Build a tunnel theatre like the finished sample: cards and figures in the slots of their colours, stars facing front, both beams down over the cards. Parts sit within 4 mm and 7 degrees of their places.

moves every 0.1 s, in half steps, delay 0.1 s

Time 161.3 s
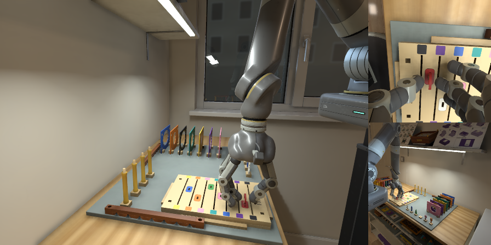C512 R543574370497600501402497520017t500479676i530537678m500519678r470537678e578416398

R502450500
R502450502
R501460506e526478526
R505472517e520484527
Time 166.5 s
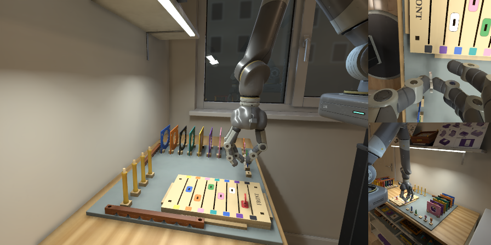C512 R551566406501600500402500520000t500490675i530537678m500512676r470537678e590408423

R446500419
R454500430
R466504448
R475510464
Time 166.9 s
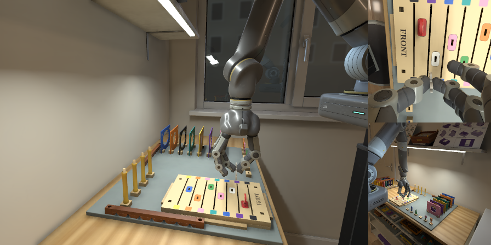C512 R540566390501600500402501520000t500490675i530537678m500512676r470537678e583412415

R485520479
R493524491
R498516498
hold
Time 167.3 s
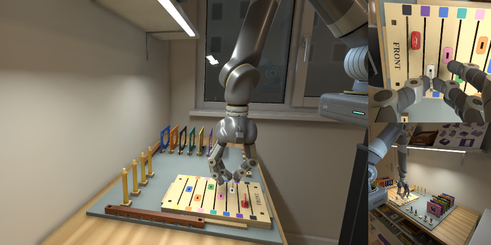C512 R538571387501600500402501520000t500490675i530537678m500512676r470537678e579415413

R502500500
hold
R500502500
R500510500
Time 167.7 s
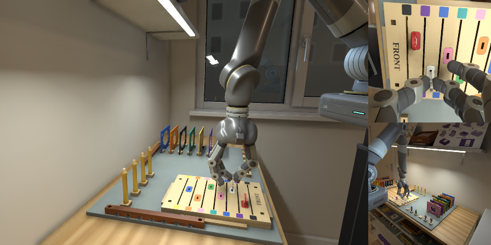C512 R538571387500600500402500520000t500490675i530537678m500512676r470537678e579415413

R500520500
R498524500
R498520500502500502500
R500512502
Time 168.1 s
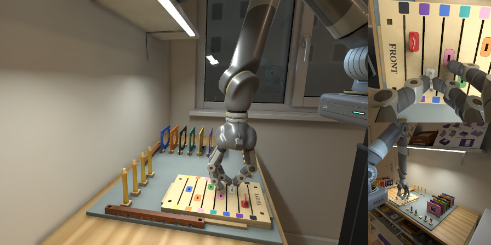C512 R538575387500600500402500520000t500490675i530537678m500512676r470537678e576418411

hold
hold
Rt500487501m500506499
Rt500489500
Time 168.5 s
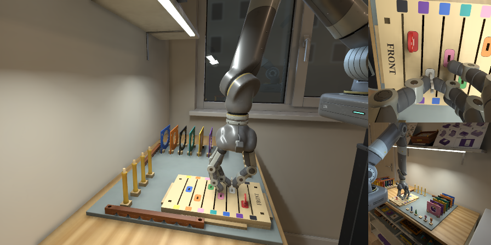C512 R538575387499600501402499520000t500490675i530537678m500513676r470537678e576418411

Rt500490499m500506499
Rt500491500m500507501
Rt500496501m500503502
Rt500499502m500500503
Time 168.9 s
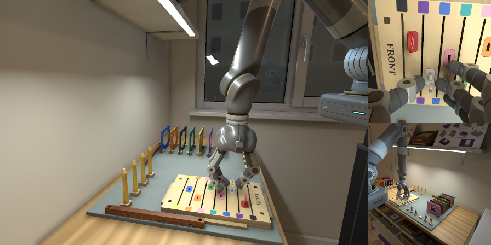C512 R538576387499600501402499520020t500478675i530537678m500521676r470537678e576418411

Rm500498502
hold
Rt500501500
hold
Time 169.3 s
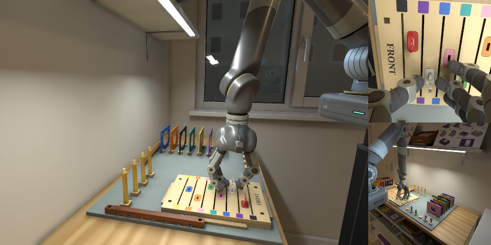C512 R538576388499600501402499520017t500479676i530537678m500519678r470537678e576418411

hold
hold
R500480500e512488516
R500458500e525476522
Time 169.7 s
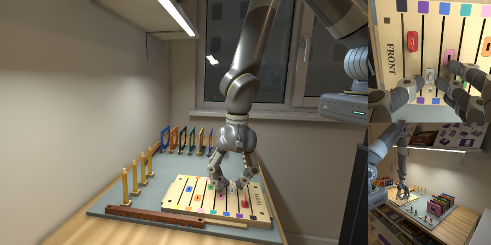C512 R538573387499600501402499520016t500479676i530537678m500519678r470537678e577417412

R502448500e534470517
R504450501e534472513
R505462509e530478515
R509476522e524484518
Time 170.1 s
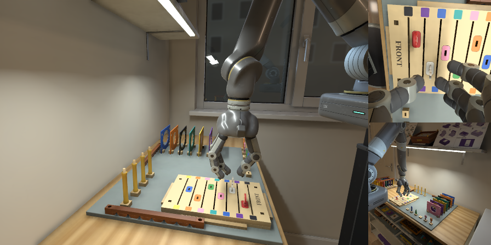C512 R539564388499600501402499520016t500479676i530537678m500519678r470537678e584411415

R516488539e521486521
R526496557
R535500574
R543502590
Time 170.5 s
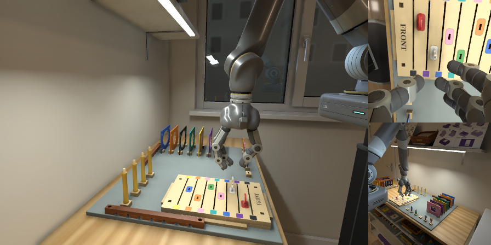C512 R544562400499600501402499520016t500479676i530537678m500519678r470537678e589407421

R544500596
R544500596
R543500598500502498500
R543500598
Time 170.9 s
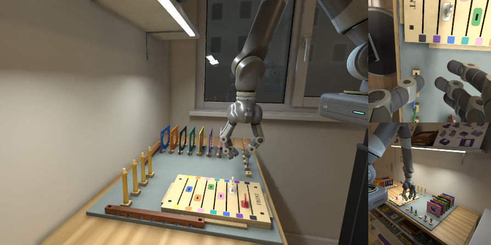C512 R555562424500600500402500521016t500479676i530537678m500519678r470537678e597405431

R542500598
R539500599
R537500601
R535500601e540504555
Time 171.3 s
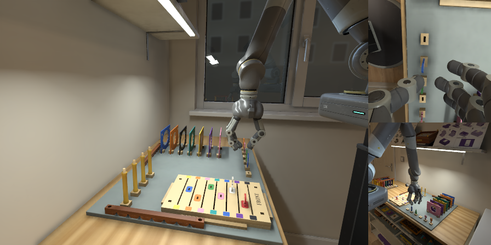C512 R562562443500600500402500521016t500479676i530537678m500519678r470537678e605404442

R533500602e540506555
R531500600
R528500595
R525500587
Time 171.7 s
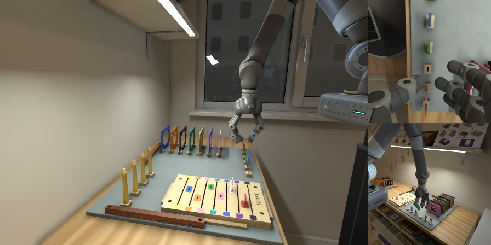C512 R569562465500600500402500521016t500479676i530537678m500519678r470537678e614406453

R518498568500500500500
R511498544
R505500521
hold
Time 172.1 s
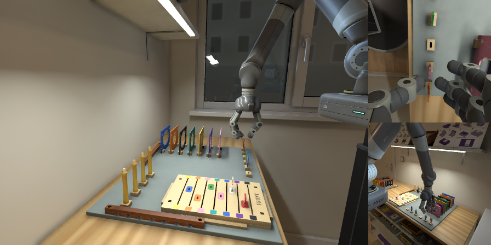C512 R572562476500600499402500521016t500479676i530537678m500519678r470537678e618407458

hold
hold
R500516500
R500532500
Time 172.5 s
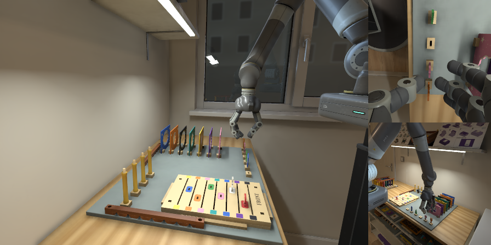C512 R572565476500600500402500521016t500479676i530537678m500519678r470537678e617408459

R500544500
R500546498
R500542498
R500532500
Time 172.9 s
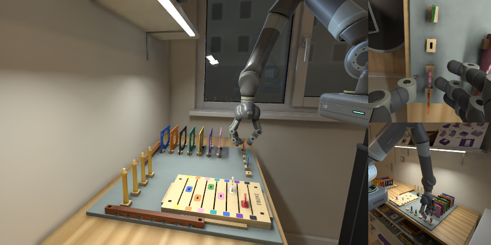C512 R572573476500600500402500521016t500479676i530537678m500519678r470537678e610414463

R500518500
hold
hold
hold
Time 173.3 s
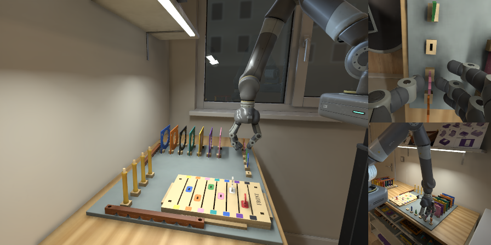C512 R572576476500600500402500521016t500479676i530537678m500519678r470537678e608415463

Rt500510499m500491499
Rm500487495
Rm500487495
Rm500487494
Rt500506499m500487494
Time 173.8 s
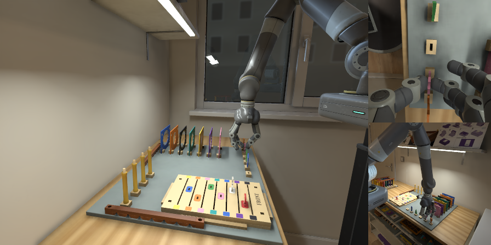C512 R572576476500600500402500521000t500486676i530537678m500510675r470537678e608415463

Rt500510497
Rt500513496
Rt500516494
Rt500517492m500488494
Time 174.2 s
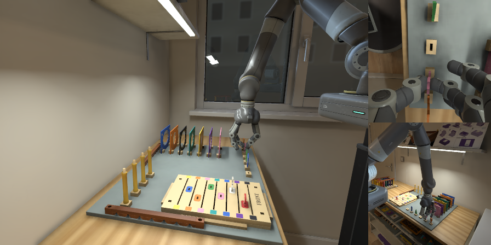C512 R572576476500600500402500521000t500487676i530537678m500509675r470537678e608415463

Rt500517492
hold
hold
R500478500
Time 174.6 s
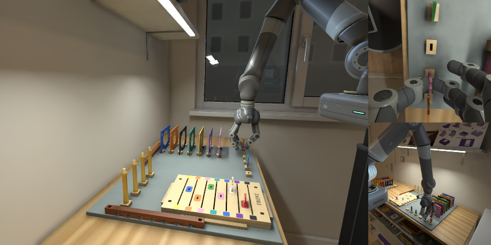C512 R572576476500600500402500521000t500490675i530537678m500511675r470537678e608415463

R500456500
R502440500
R502438498
R497448493
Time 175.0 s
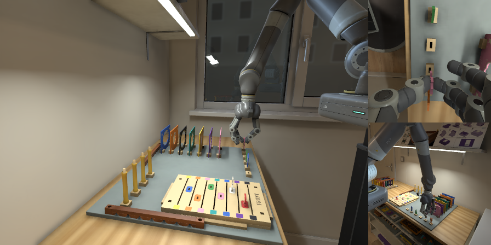C512 R572565476500600500402500521000t500492675i530537678m500513676r470537678e617408458

R495462483
R491480468
R485492451e493492481
R479500428e480492473
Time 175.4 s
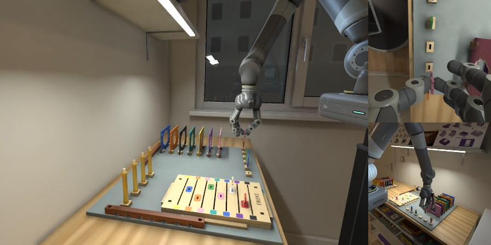C512 R570558469500600500402500521000t500492674i530537678m500514676r470537678e618404452

R474500409e469492463
R470500396e466492458
R468500396
R463500399
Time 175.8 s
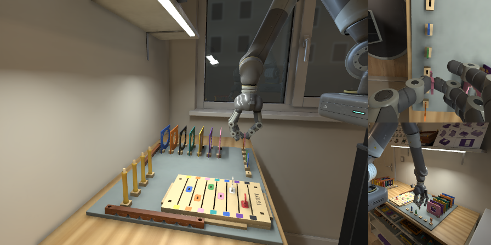C512 R564558448500600500402500521000t500492674i530537678m500514676r470537678e611402443

R461500399
R457500400
R453500402
R448500403
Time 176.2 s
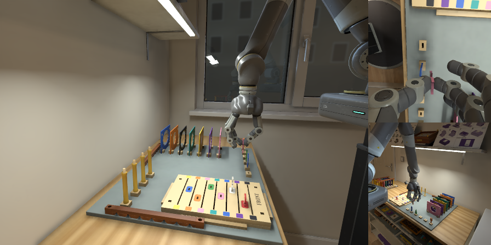C512 R556558428500600500402500521000t500492674i530537678m500514676r470537678e602403433

R446500405
R448500407e456518469
R448500407e458520469
R446500407e457522465
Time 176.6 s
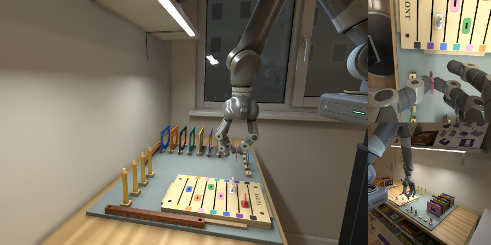C512 R543558405500600500402500521000t500492674i530537678m500514676r470537678e592406425

R446500407e457522461
R451500413e461522464
R459500425e466522468
R468504442
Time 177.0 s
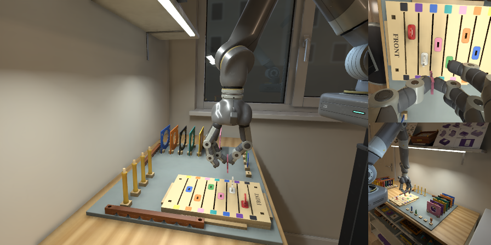C512 R533559387500600500402500521000t500492674i530537678m500514676r470537678e583411417

R478510460
R487526478
R493538491
R498542498
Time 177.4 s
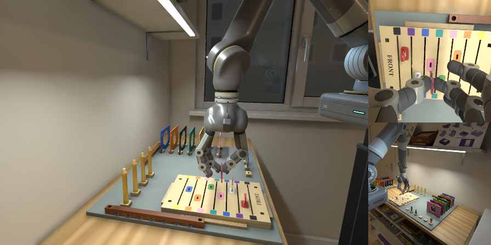C512 R529564380500600500402500521000t500492674i530537678m500514676r470537678e578416413

R500536500
R500522500
hold
hold
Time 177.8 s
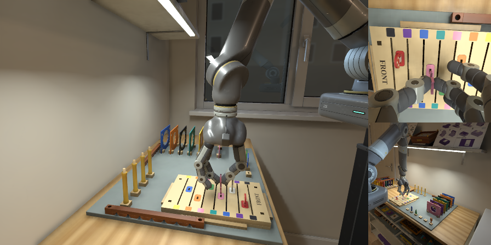C512 R528569380500600500402500521000t500492674i530537678m500514676r470537678e575419412

hold
R502510500
R504520501502500502500
R502524500
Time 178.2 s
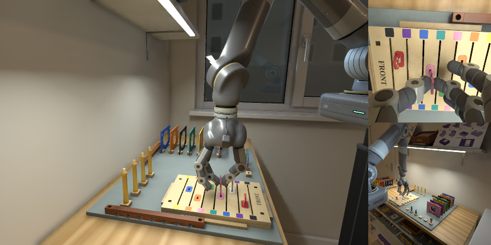C512 R529571380499600500402499521000t500492674i530537678m500514676r470537678e574420411

R500520500
hold
hold
R502502500
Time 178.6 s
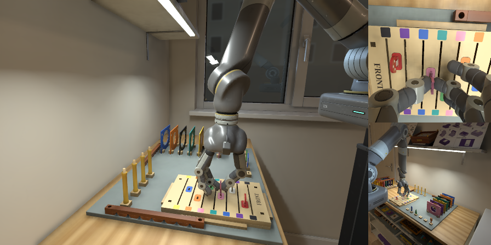C512 R529574380499600501402499521000t500492674i530537678m500514676r470537678e572421410

hold
Rt500489501m500507500
Rm500506499
Rt500489500m500506499
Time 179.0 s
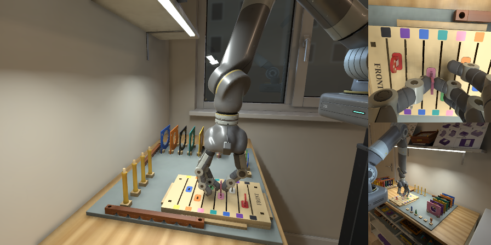C512 R529574380499600501402499521007t500487675i530537678m500517675r470537678e572421410

Rt500489501m500505501
Rt500495501m500501502
Rt500498501m500499502
Rm500498502
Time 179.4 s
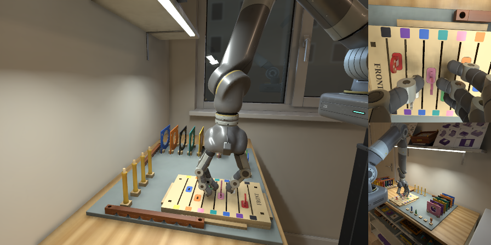C512 R529574380499600501402499521019t500479676i530537678m500520677r470537678e572421410

hold
hold
Rm500499500
hold
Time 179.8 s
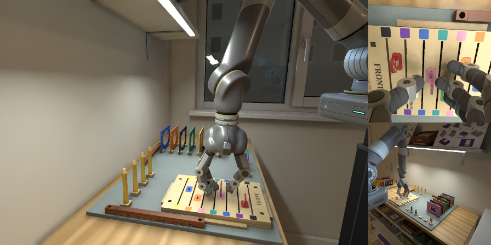C512 R529574380499600501402499521017t500479676i530537678m500519678r470537678e572421410

hold
hold
R500478500
R500458500
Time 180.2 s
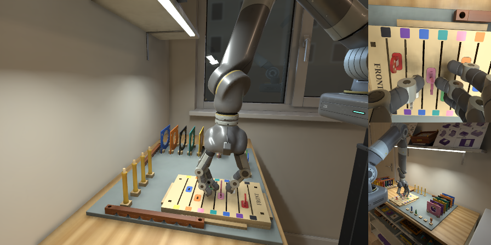C512 R529572380499600501402499521017t500479676i530537678m500519678r470537678e573420410

R502450502
R503456505
R508470515
R516484529
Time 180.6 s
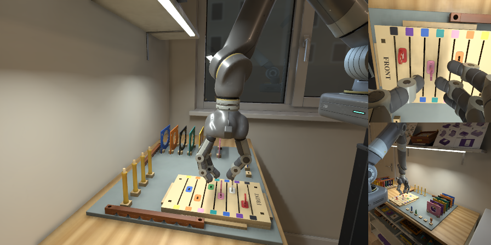C512 R530563381499600501402498520017t500479676i530537678m500519678r470537678e580414413

R529494551e523484534
R540498571
R547500586
R552500593
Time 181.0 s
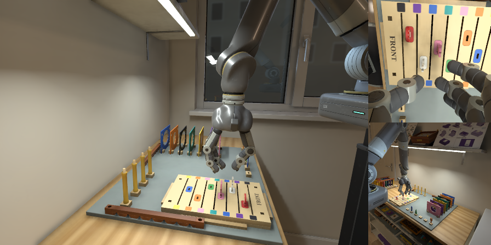C512 R539562398499600501402499521016t500479676i530537678m500519678r470537678e586410420

R554500597
R554500597
R554500597500500498500
R554500597
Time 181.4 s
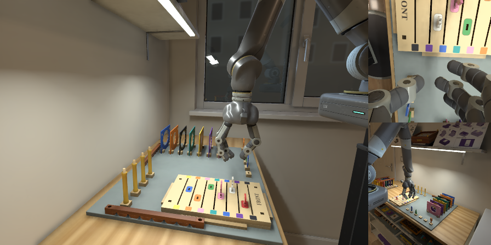C512 R550562417499600500402499520016t500479676i530537678m500519678r470537678e595406430

R554500597
R554500597500500498500
R550500593e545496551
R547500586e541498547
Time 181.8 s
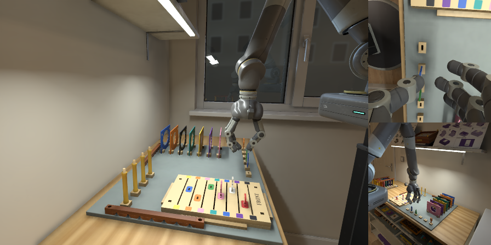C512 R561562438499600500402500520016t500479676i530537678m500519678r470537678e605404441

R534500566e530498531
R522500542e518500517
R509500520e507500505
R503498507e500500498
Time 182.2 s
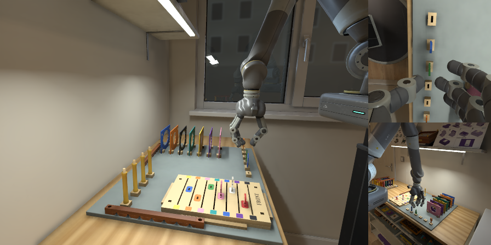C512 R567562449500600500402500520016t500479676i530537678m500519678r470537678e610404446

hold
hold
R500518500
R500534500
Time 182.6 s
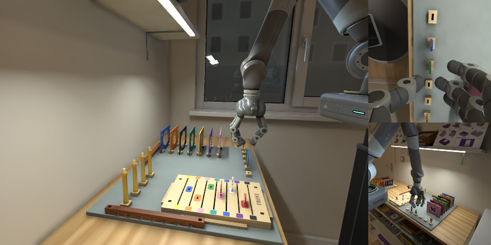C512 R567564449500600500402500520016t500479676i530537678m500519678r470537678e608405446

R498546500
R498548500
R500542500
R500532500
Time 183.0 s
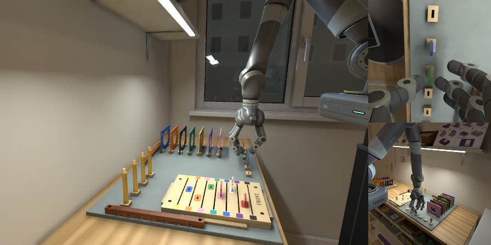C512 R566574449500600500402500520016t500479676i530537678m500519678r470537678e598411448

R500518500
hold
hold
R502500498
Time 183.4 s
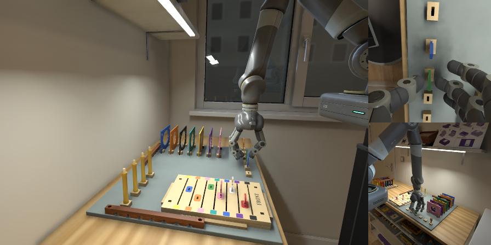C512 R566576449500600500402500520016t500479676i530537678m500519678r470537678e596412448

hold
Rt500510499m500491499
Rm500487495
Rm500487495
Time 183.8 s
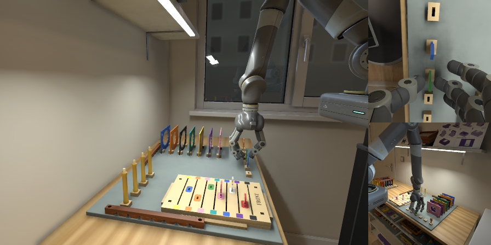C512 R567576448500600500402500520004t500485675i530537678m500512677r470537678e595412447

Rm500487494
Rt500506499m500487494
Rt500509498
Rt500513497
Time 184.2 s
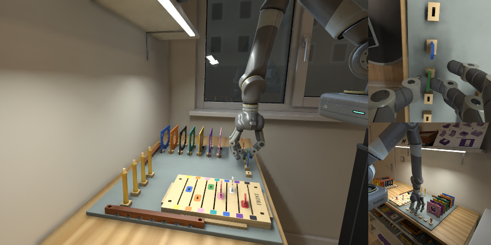C512 R567576448500600500402500520000t500487676i530537678m500509675r470537678e595412447

Rt500515496
Rt500516494
Rt500516493
hold
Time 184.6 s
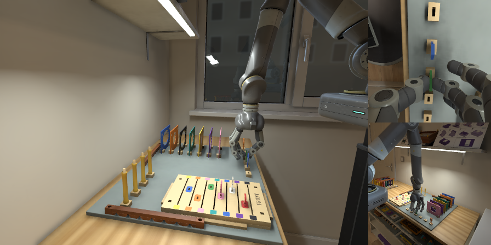C512 R567576448500600500402500520000t500490676i530537678m500512676r470537678e595412447

hold
R500478500
R500458500
R500450500
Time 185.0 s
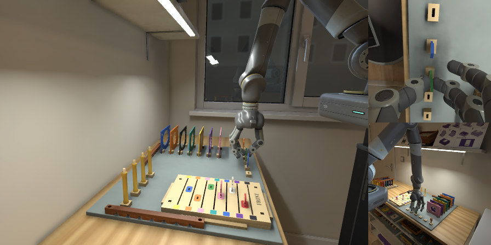C512 R567571448500600500402500520000t500491676i530537678m500512676r470537678e600409447

R497454495
R490466484
R486480472
R475492454
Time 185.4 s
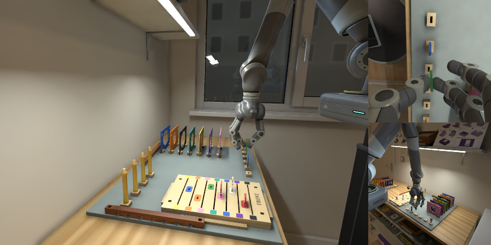C512 R565564445500600500402500520000t500491676i530537678m500512676r470537678e606405444

R461498437
R447500425
R436500417
R432500417e455518475
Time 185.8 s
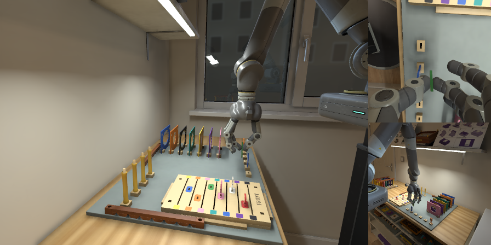C512 R554563429500600501402500520000t500491676i530537678m500512676r470537678e598406436

R432500417498498500500e455520475
R432500419e454522469
R430500416e455522467
R432500417e455524467
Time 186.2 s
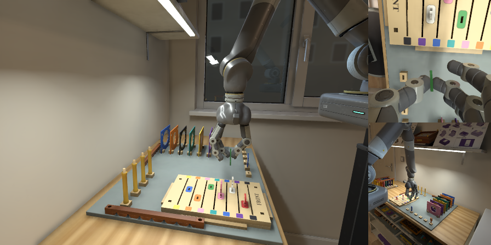C512 R537564409501600500402501520000t500491676i530537678m500512676r470537678e588411430

R434500419e457526465
R442500430e464524470
R454502444e471520475
R467508463e474520482
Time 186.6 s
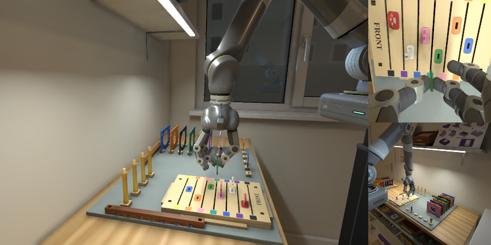C512 R526564395501600500402501520000t500491676i530537678m500512676r470537678e579416423

R477518476e476520486
R488526486e479520491
R497528495e483518495
R502518500e490510498
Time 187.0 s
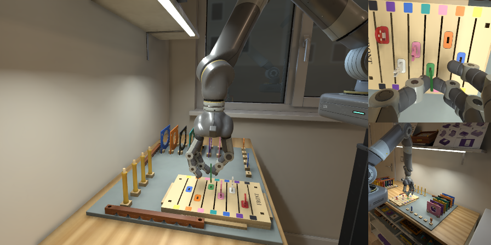C512 R523569392501600500402501519000t500491676i530537678m500512676r470537678e574420421

Re498502500
R500500500
hold
R500502500
R500510502
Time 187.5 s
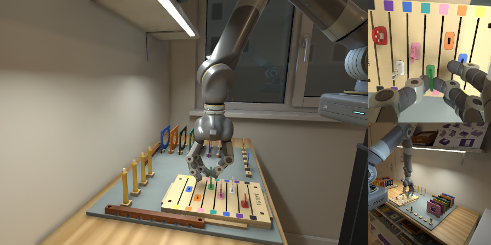C512 R523570392500600500402500520000t500491676i530537678m500512676r470537678e574421420

R500520502
R500522500
R500518500
R500510500
